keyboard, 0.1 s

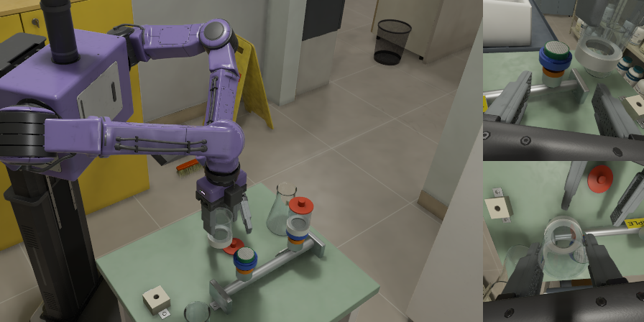R -15 753 754, -1 100 1, 75 0 67, 51. L 7 835 808, 22 30 -93, -97 -1 -24, 76. Base. Camera 955, 2 62 79, 100 -4 0

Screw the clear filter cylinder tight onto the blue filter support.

R> d13 r1 s6 e4 x5 L> d4 f3 s9 q3
